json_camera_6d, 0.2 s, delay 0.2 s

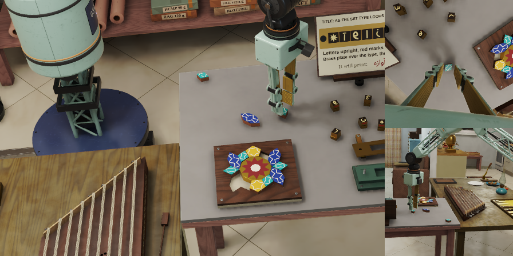R 246 -73 1745, 11 71 70, -67 57 -47, 38. Camera 1257, -11 -70 -70
{"arm": {"position": [0.246, -0.073, 1.745], "rotation": [0.735, 0.413, -0.538, -0.669, 0.572, -0.475], "gripper": 0.038}}

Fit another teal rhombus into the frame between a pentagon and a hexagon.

{"arm": {"position": [0.247, -0.072, 1.747], "rotation": [0.740, 0.414, -0.530, -0.664, 0.580, -0.473], "gripper": 0.038}}
